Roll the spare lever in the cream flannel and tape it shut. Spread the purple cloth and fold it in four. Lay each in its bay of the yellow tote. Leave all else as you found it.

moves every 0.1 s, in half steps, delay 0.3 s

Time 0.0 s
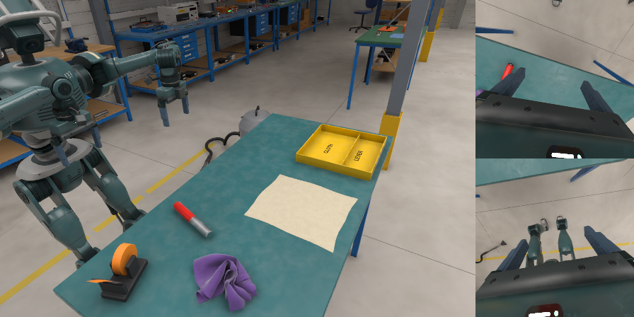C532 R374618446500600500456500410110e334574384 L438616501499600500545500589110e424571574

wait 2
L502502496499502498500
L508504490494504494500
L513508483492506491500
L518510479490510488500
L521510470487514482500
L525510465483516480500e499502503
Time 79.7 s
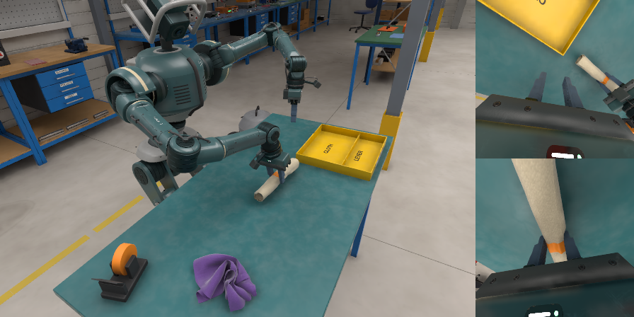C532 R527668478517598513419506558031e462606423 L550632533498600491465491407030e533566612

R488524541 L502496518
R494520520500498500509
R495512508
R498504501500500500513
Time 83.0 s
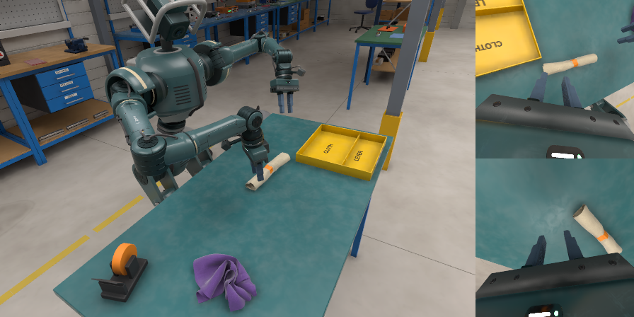C532 R509646446509599507476496597032e437595404 L541625525503585447410479461030e523577627

R470480389496546509500 L479494452463520478500
R472486395495544508500e468478490 L480500453466518476500
R475494404496540505500 L481508458469516477500e511502488
R480502427498530504500 L484514467475512483500
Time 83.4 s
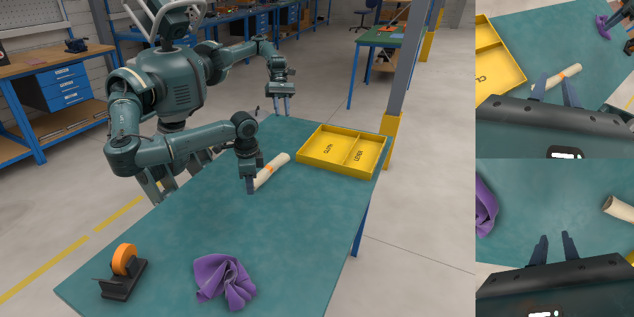C532 R502641422504600503511496599028e426591400 L536623514504567426403486483030e522580629

R486506447498522504500 L489516479483508487500
R492506472497512502500 L495512489491504494500
hold
hold
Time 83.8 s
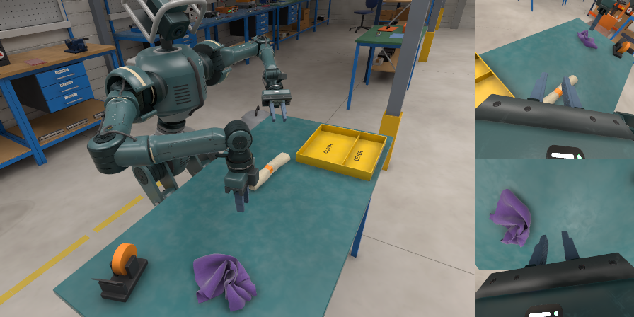C532 R497640404501600501536499593028e422589398 L533625506504549413400499495030e524581626

hold
hold
hold
B500499500
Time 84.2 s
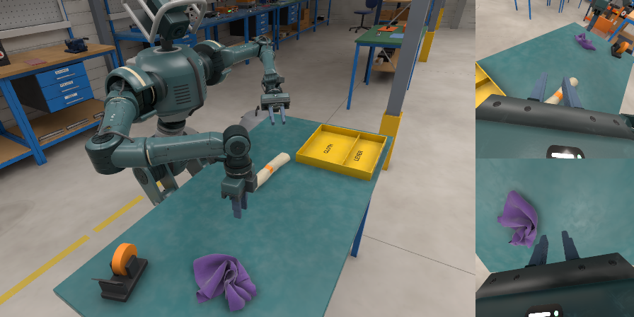C532 R497641401500600499540500592028e421589398 L532626505504547412400500496030e525581626

B500495500
B500489500
B500484500
R499500498 B499479500
B499475500
B499471501
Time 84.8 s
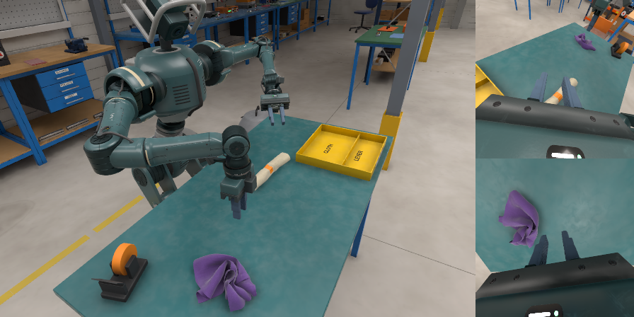C532 R495641399500600499540501592028e419589395 L531626503504547412400500496030e522581623

B500467501
B499465501
B499464500
B499464500
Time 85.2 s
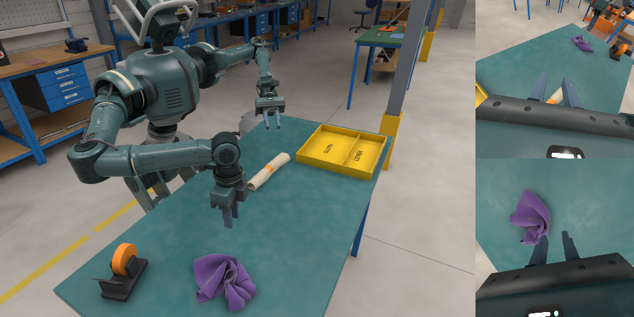C532 R489641390500600499539500592028e413589385 L524626493504547412400500496030e516581613

B500464500
B499465501
B499467501
B499470500
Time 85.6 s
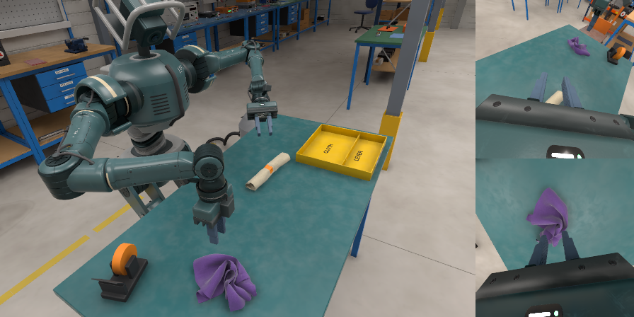C532 R480641376500600499539500592028e404589372 L516626480504547412400500496030e507581599

B500475500
B500479500
B500483500
B499488500
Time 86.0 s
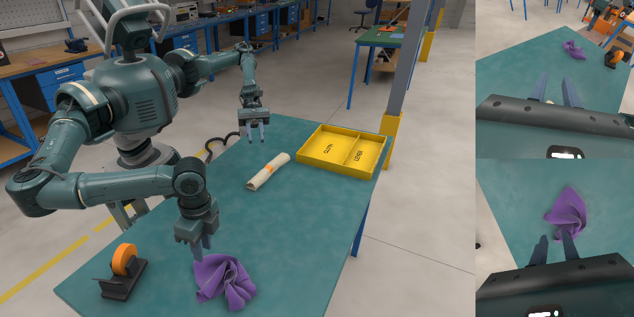C532 R473641365500600500539500592028e397589360 L508626468504547412400500496030e499581588

B500494500
hold
hold
hold
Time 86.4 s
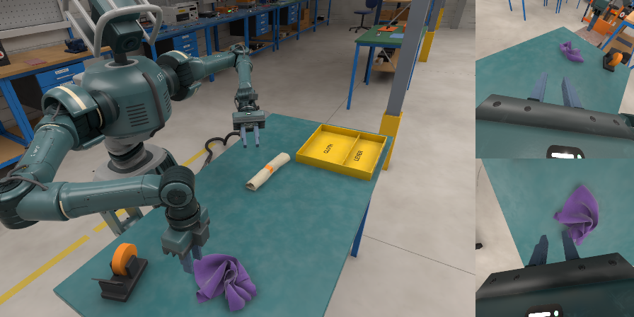C532 R469641359500600500539500592028e394589356 L504626463504547412400500495030e496581584

hold
R498528497
R499560494
R496588490
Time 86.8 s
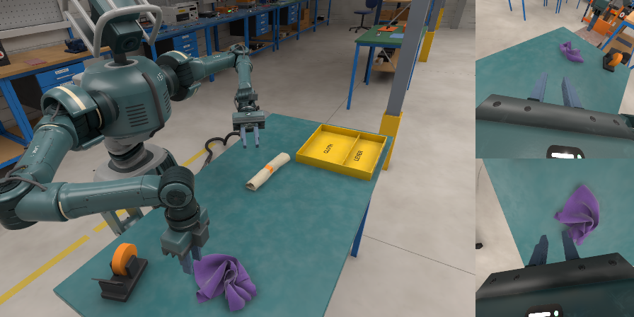C532 R469641359500600499539500592028e394589356 L505626463504547412400500496030e497581584

R495598489500502500500
R495598492
R497588495
R500568500
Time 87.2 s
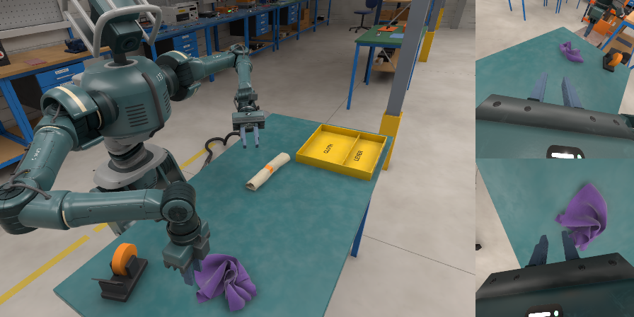C532 R469655358500600500539500592028e394595357 L505626463504547412400500496030e497581584

R504548507
R506526510
R506514513
R504504510
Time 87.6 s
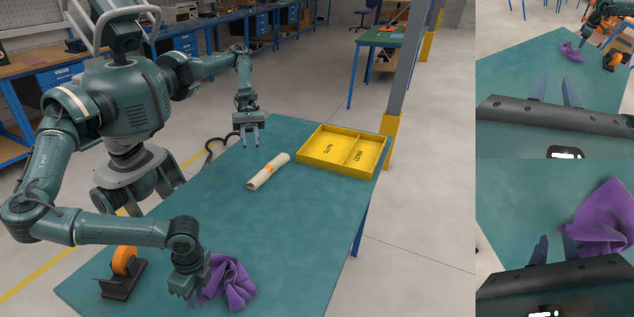C532 R469672357500600500540500592028e395601358 L505626463504547412400500496030e497581584

hold
hold
R500500500
hold
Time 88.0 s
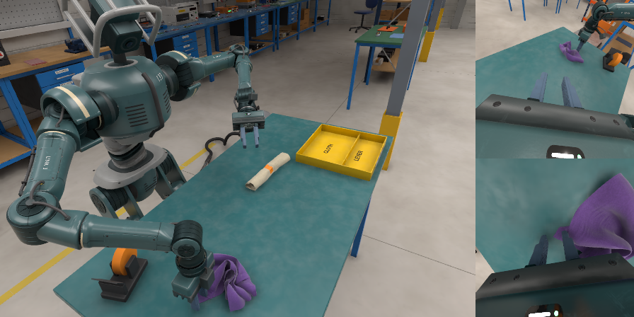C532 R470675359500600500540500592028e396602359 L505626463504547412400500496030e497581584

R501504502
R503506501
R502508499501502502500
R500508500
R498508501500500500500
hold
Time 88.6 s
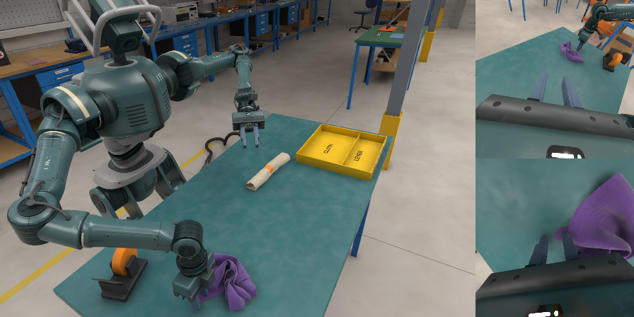C532 R470675359500600500540500592028e397602359 L505626463504547412400500496030e497581584

hold
hold
R499508503
R501508506501500502495
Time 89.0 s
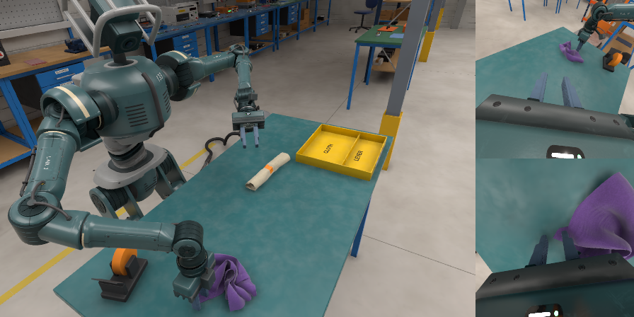C532 R470675360501600500541500591028e397602359 L505626463504547412400500496030e497581584

R503508508
R501508506498500501495
R501508509
R501508509501500502495
R503508508501500502500
